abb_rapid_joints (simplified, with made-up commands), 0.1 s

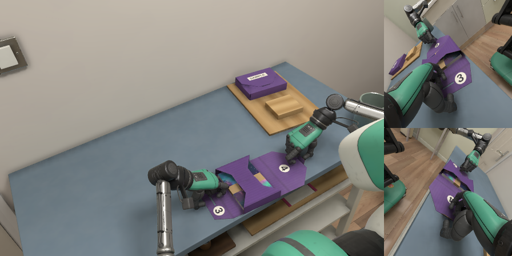R joints 56 52 -51 94 102 -72 -63, 486 -161 -1, -1 10 -100, -1 100 10, 18, tips 17 24 106, 17 70 108, 6 44 74, -10 40 66, -22 39 59. L joints 39 37 -24 94 84 -89 -62, 485 162 -2, 0 -10 -100, 0 100 -10, 24, tips 17 -20 106, 17 -74 107, 6 -44 75, -10 -40 66, -22 -39 60. Torso joints 219. Base. Camera -66 415 822, 70 -28 -66, -43 -90 -8
T_ROB_R: MoveAbsJ [55.7,51.9,-51.5,93.8,102.5,-72.0,-62.8], v10, fine, tool0;
T_ROB_R: g_MoveTo 17.7;
T_ROB_R: Set_thumb [16.6,24.3,106.4];
T_ROB_R: Set_index [17.1,70.2,107.7];
T_ROB_R: Set_middle [6.3,43.9,74.3];
T_ROB_R: Set_ring [-10.2,40.1,66.0];
T_ROB_R: Set_little [-21.6,39.1,59.4];
T_ROB_L: MoveAbsJ [38.8,37.1,-23.6,94.3,84.3,-88.6,-61.8], v10, fine, tool0;
T_ROB_L: g_MoveTo 23.5;
T_ROB_L: Set_thumb [17.0,-20.1,106.1];
T_ROB_L: Set_index [16.5,-73.8,107.4];
T_ROB_L: Set_middle [6.2,-43.6,74.6];
T_ROB_L: Set_ring [-10.0,-40.3,66.2];
T_ROB_L: Set_little [-21.7,-39.0,59.6];
Set_torso [218.8];
Set_base [0.0,0.0,0.0];

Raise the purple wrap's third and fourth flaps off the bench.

T_ROB_R: MoveAbsJ [55.5,51.1,-51.9,93.7,101.7,-71.4,-62.5], v50, fine, tool0;
T_ROB_R: Set_thumb [16.7,24.9,106.1];
T_ROB_R: Set_index [16.9,70.2,107.2];
T_ROB_R: Set_ring [-9.5,40.2,66.1];
T_ROB_R: Set_little [-21.4,39.1,59.5];
T_ROB_L: MoveAbsJ [38.5,37.1,-23.5,94.0,84.4,-88.5,-62.1], v20, fine, tool0;
T_ROB_L: g_MoveTo 24.8;
T_ROB_L: Set_thumb [19.5,-18.3,107.1];
T_ROB_L: Set_index [16.3,-73.2,107.4];
T_ROB_L: Set_middle [6.2,-43.6,74.7];
T_ROB_L: Set_ring [-10.0,-40.3,66.3];
T_ROB_L: Set_little [-21.5,-39.0,59.7];
